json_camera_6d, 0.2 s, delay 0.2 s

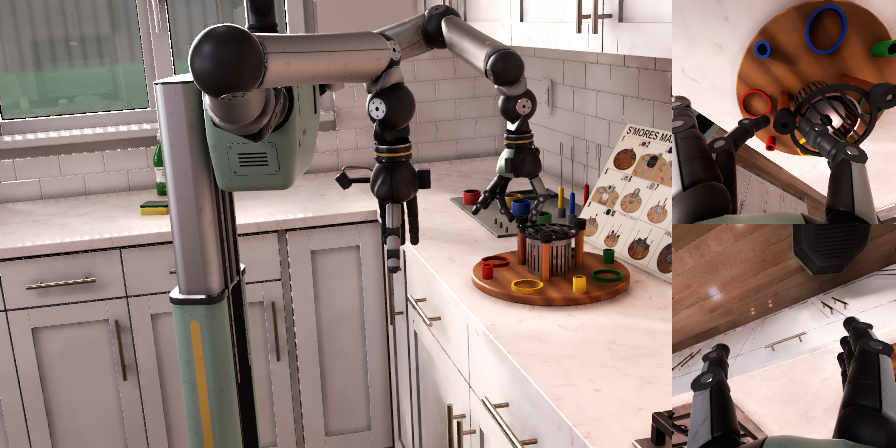R 101 41 1311, 6 96 26, 15 -26 95, 126, tips 0 -75 145, 23 74 147, 0 74 147, -23 74 147. L 393 -19 1700, 9 97 24, 77 9 -63, 32, tips 0 26 145, 23 -100 132, 0 -24 147, -23 -98 133. Base. Camera 573, -7 -96 -26
{"right": {"position": [0.101, 0.041, 1.311], "rotation": [-0.986, 0.022, 0.165, 0.153, -0.262, 0.953], "gripper": 0.126, "thumb": [0.000, -0.075, 0.145], "index": [0.023, 0.074, 0.147], "middle": [0.000, 0.074, 0.147], "ring": [-0.023, 0.074, 0.147]}, "left": {"position": [0.393, -0.019, 1.700], "rotation": [0.629, -0.243, 0.738, 0.772, 0.088, -0.629], "gripper": 0.032, "thumb": [0.000, 0.026, 0.145], "index": [0.023, -0.100, 0.132], "middle": [0.000, -0.024, 0.147], "ring": [-0.023, -0.098, 0.133]}, "base": [0.000, 0.000, 0.000]}

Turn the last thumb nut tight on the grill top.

{"right": {"position": [0.101, 0.041, 1.310], "rotation": [-0.986, 0.022, 0.165, 0.153, -0.262, 0.953], "gripper": 0.126, "thumb": [0.000, -0.075, 0.145], "index": [0.023, 0.074, 0.147], "middle": [0.000, 0.074, 0.147], "ring": [-0.023, 0.074, 0.147]}, "left": {"position": [0.392, -0.019, 1.698], "rotation": [-0.259, -0.224, 0.940, 0.963, -0.142, 0.231], "gripper": 0.032, "thumb": [0.000, 0.027, 0.145], "index": [0.023, -0.103, 0.128], "middle": [0.000, -0.024, 0.147], "ring": [-0.023, -0.103, 0.128]}, "base": [0.000, 0.000, 0.000]}
